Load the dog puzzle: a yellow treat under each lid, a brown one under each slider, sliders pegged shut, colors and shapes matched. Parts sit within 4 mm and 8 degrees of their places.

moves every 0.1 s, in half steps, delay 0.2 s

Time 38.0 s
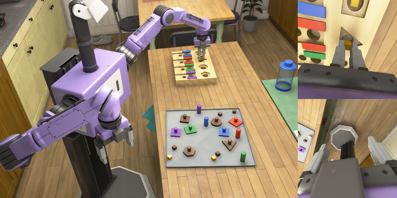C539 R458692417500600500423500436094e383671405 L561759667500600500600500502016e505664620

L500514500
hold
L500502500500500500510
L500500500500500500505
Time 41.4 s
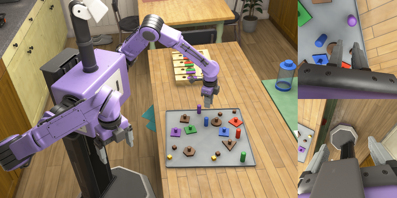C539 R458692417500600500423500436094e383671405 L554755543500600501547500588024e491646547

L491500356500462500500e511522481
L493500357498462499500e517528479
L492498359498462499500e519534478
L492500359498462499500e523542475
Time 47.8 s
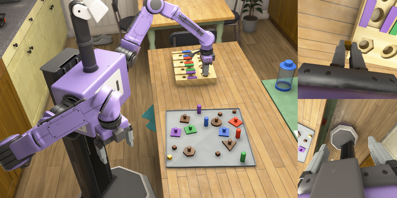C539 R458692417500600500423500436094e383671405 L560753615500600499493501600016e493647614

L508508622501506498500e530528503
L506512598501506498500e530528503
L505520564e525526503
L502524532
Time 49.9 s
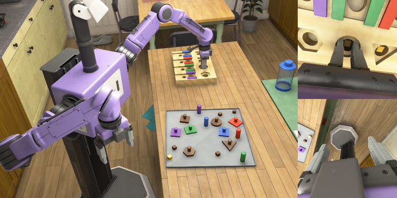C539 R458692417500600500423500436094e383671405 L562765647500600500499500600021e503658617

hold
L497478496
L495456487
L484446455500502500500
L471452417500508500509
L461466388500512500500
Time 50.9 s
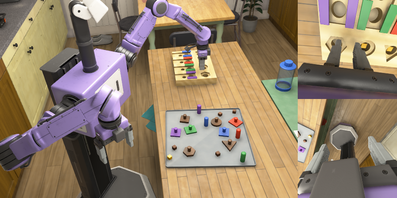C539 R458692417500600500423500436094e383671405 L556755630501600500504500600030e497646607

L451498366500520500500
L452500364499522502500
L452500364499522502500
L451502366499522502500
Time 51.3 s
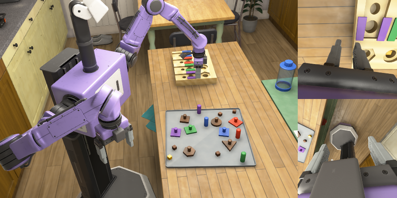C539 R458692418500600500423500436094e383671405 L548755608500600500516499599030e492638596

L451500366498520499500
L451500366497520501500
L452500364497520501500
L452500364499520502500
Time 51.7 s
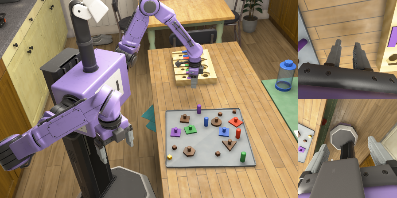C539 R458692417500600500423500436094e383671405 L540755586500600501528499596030e488634585

L452500364499520502500
L452500364497522501500
L452500364497522501500
L452500364498522499500
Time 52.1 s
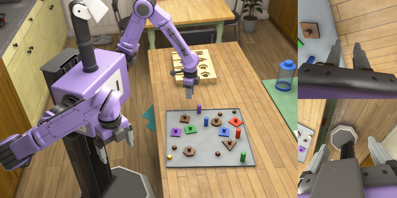C539 R458692417500600500423500436094e383671405 L532755563500600501539499592030e484632574

L453500362498520499500
L451500361497520501500
L451500361497520501500
L451500361497522501500
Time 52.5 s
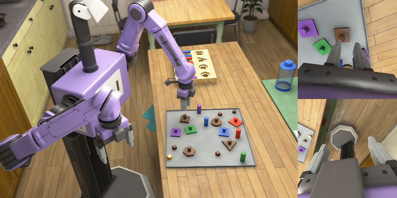C539 R458692418500600500423500436094e383671405 L524755541500600501550499587030e480632563

L453500362497522501500e496518449
L451500361497522501500e512522461
L451500361497520501500e528526469
L451500361497520501500e537532469
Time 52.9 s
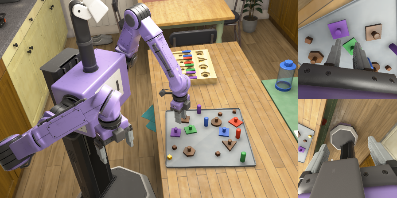C539 R458692417500600500423500436094e383671405 L516755518501600501560499580030e476635553

L453500362497520501500e541538464
L457500373497520501500e537542460
L461500386497520501500e531542459
L470502410497518501500e526538468
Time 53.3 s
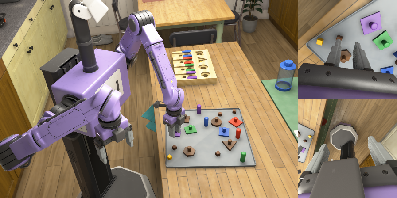C539 R458692417500600500423500436094e383671405 L508755495500600501569499572030e481640547

L477504436497514501500e519530474
L487504463e511518485
hold
hold
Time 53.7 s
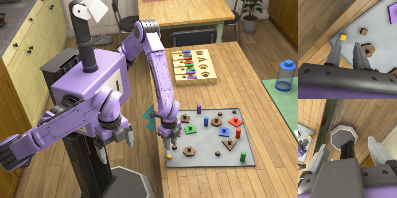C539 R458692417500600500423500436094e383671405 L503756479500600501576500565030e486646541

hold
hold
L501524503500506500500e519514498
L500548504500510500500e530528492
L498564504e537538487
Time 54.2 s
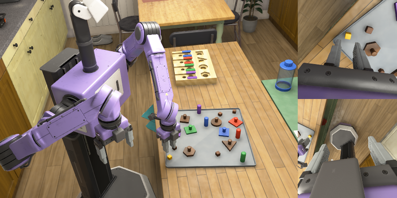C539 R458692417500600500423500436094e383671405 L502756477500600500577500564030e486647540

L499564502e534540485
L500552500e524532487
L500540500e512524488
L500524500e504514491
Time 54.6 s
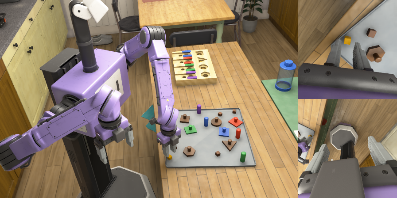C539 R458692417500600500423500436094e383671405 L502765477499600500580500560030e491653538

L500514500e501508494
Le501502498
hold
hold
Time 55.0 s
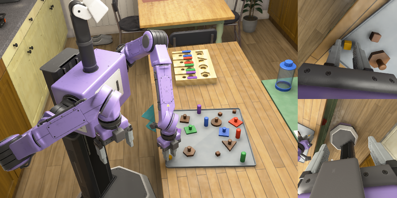C539 R458692417500600500423500436094e383671405 L502770477500600500580500560030e493656536

L500500500500500500483
hold
hold
hold
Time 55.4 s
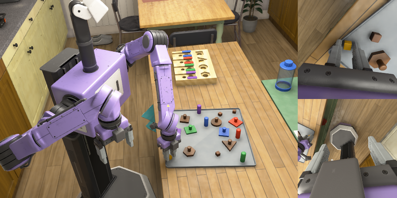C539 R458692417500600500423500436094e383671405 L502771477500600500580500560017e493656536

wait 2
L501476503500502500500
L504450511500506500500
L513424533500510500500
L524416560500512500500
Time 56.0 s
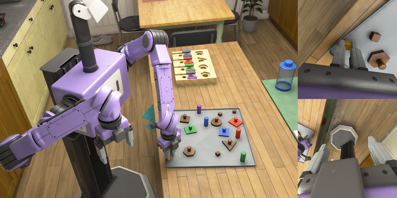C539 R458692417500600500423500436094e383671405 L502769477500600500580500560016e493656536

L536424591500514500500
L546442613500516500500e520452611
L550464626502516501500e524464616
L552480632502516501500e523476618
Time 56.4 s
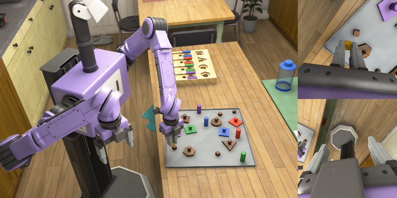C539 R458692417500600500423500436094e383671405 L506756488500600499584500554016e494647548

L553492634502516501500e520484616
L554498637503516499500e517490617
L554500637503514499500
L554500637503514499500
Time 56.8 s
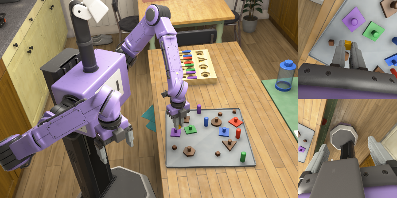C539 R458692417500600500423500436094e383671405 L515752509500600499589501546016e498642568

L554502637502514501500
L554502637502516501500
L554502637500516500500e488524623
L554502637501516498500e481530622
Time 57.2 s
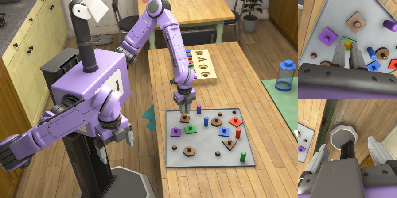C539 R458692417500600500423500436094e383671405 L524752532500600500592500538016e499641587

L553502639503516499500e475534617
L554502637503516499500e470536605
L551502631502514501500e465520574
L547504624502514501500e461474503
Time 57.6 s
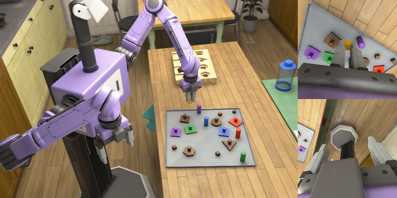C539 R458692418500600500423500436094e383671405 L533752555500600499596500529016e496646608

L549502625502514501500e463446456
L555498631503514499500e473448445
L558496634504514497500e485474471
L556498638503514499500e496494494
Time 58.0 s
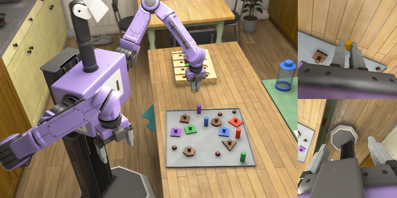C539 R458692418500600500423500436094e383671405 L541753575499600499598501521016e490645614

L555500640501516498500e507506503
L555502640501516498500e516512503
L553504634503516499500e524516500
L551504629503516499500e531522499
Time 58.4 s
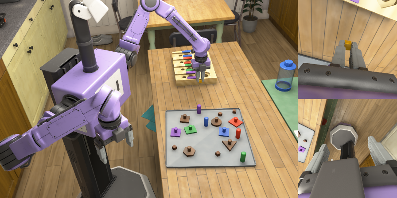C539 R458692418500600500423500436094e383671405 L551752598500600499599501513016e489642611

L547508616502514501500e537526498
L541512600500512500500e538528496
L529520569e534524494
L515524538e527516491
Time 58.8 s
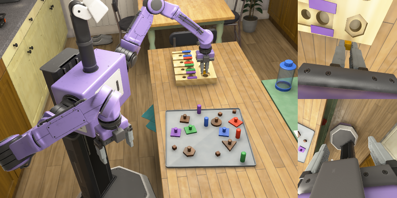C539 R458692417500600500423500436094e383671405 L559753619499600500600501504016e493646612

L505520513
L501512503
hold
hold
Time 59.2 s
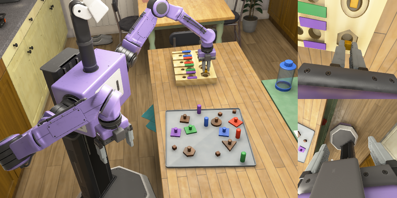C539 R458692418500600500423500436094e383671405 L562757626500600499600500502016e498649611

hold
L498520499
L496538498
L496544498
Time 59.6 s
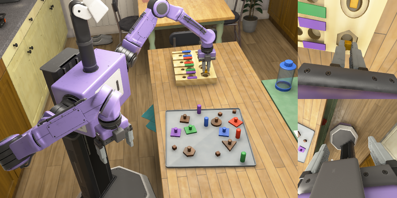C539 R458692418500600500423500436094e383671405 L562757626500600500600500502016e499650611

L498538499
L500524500501500498500
L500514500
L500506500
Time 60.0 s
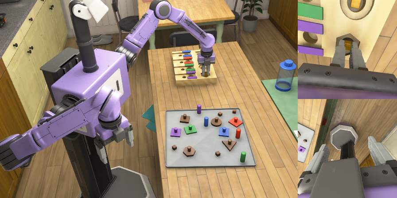C539 R458692418500600500423500436094e383671405 L562764626500600500600500502016e501652612

L498502499500500500505
hold
hold
hold
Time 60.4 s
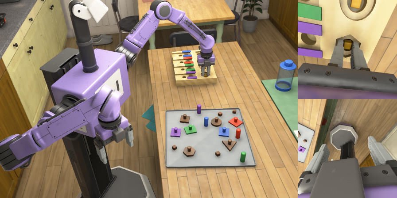C539 R458692417500600500423500436094e383671405 L562765626500600500600500502021e502653612

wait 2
L499476497
L494456488
L481444456
L466450419500500500510
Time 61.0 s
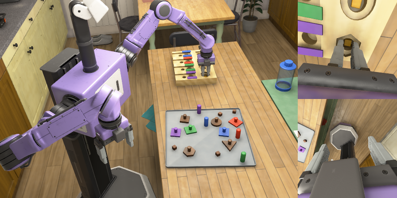C539 R458692418500600500423500436094e383671405 L562763626500600500600500502021e501653612

L453464389
L447476375
L445488369
L443492369
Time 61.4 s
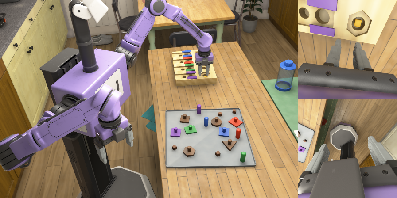C539 R458692417500600500423500436094e383671405 L556755612501600500600499502031e496644605

L441496368
L442496366
L442496366
L444496367
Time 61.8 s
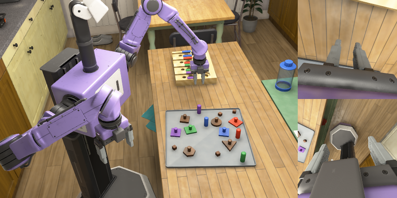C539 R458692418500600500423500436094e383671405 L547754590501600500600499502031e491637593

L444498367
L444498367e471488422
L442498366e468490423
L444498367
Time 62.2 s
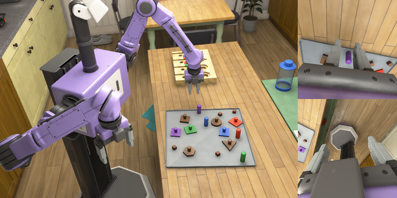C539 R458692417500600500423500436094e383671405 L538753568500600501600499502031e487633581

L447496375
L453498389
L463498411
L474498434
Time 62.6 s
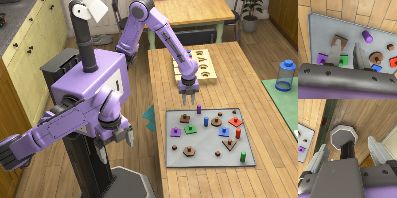C539 R458692417500600500423500436094e383671405 L528753546501600501600499502031e481632568

L485498462
hold
hold
hold
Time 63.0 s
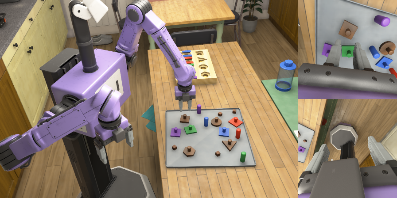C539 R458692417500600500423500436094e383671405 L524753536500600500600500502031e478632562

hold
L500524513
L500548527
L500576527
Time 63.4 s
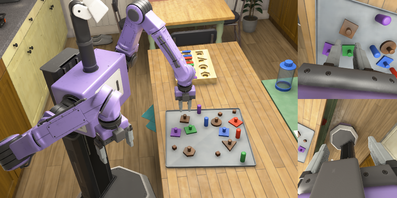C539 R458692417500600500423500436094e383671405 L524753536500600500600500502031e478632562

L500586518
L499576506
L499552502
L498526499
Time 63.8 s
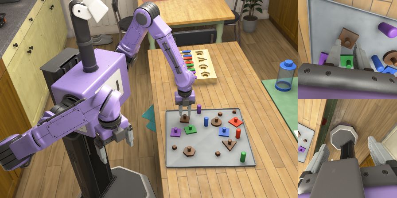C539 R458692418500600500423500436094e383671405 L524765540500600500600500502031e486636560

hold
hold
L500502500500500500469
hold
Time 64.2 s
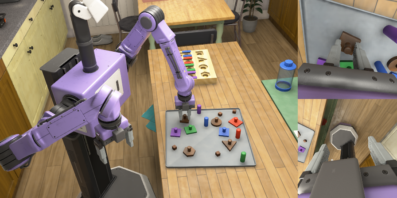C539 R458692417500600500423500436094e383671405 L524770540500600500600500502031e491640558

hold
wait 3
L501476503
L502452510500498500500
L509426531500496500500
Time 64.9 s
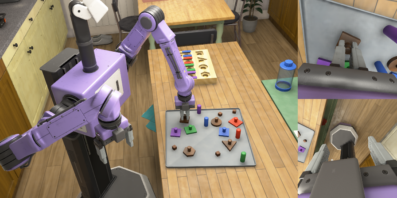C539 R458692417500600500423500436094e383671405 L524770540500600500600500502016e491640557

L513418557500494500500
L522426588500494500500e455464567
L527444610502494501500
L531464626502494501500
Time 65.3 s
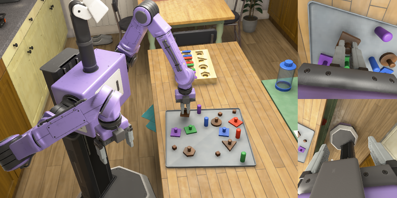C539 R458692417500600500423500436094e383671405 L525760544500600500600500504016e484634564

L533480631502494501500
L533490635502494501500
L532496637502494501500
L534500638503492499500
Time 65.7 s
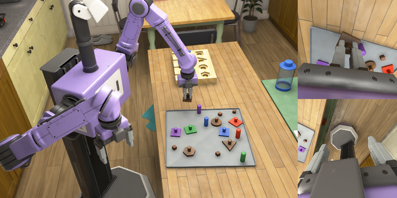C539 R458692417500600500423500436094e383671405 L530752563500600499600500507016e480631576

L534500638503492499500
L534502638503492499500e518514551
L534500638e523516531
L534502638502494501500e532518513
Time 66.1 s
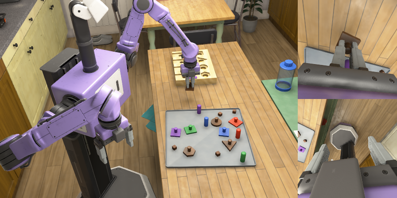C539 R458692418500600500423500436094e383671405 L536751586500600499599500511016e482632589

L535500636503494499500e539522506
L534500636503494499500e541526515
L535498639503494499500e543530525
L535500639501492498500e543534536
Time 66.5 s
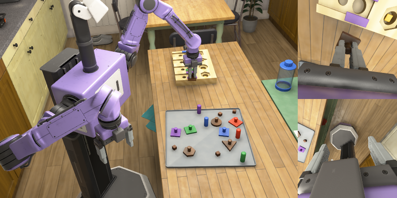C539 R458692418500600500423500436094e383671405 L541752608499600499599501515016e487635593

L534500638
L534500638503494499500
L534500638503494499500
L534500638502492501500
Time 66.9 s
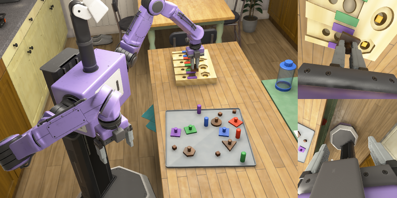C539 R458692417500600500423500436094e383671405 L547751631500600499598500519016e493640599

L534500638
L534500636503494499500
L535502636503494499500
L534504634503492499500
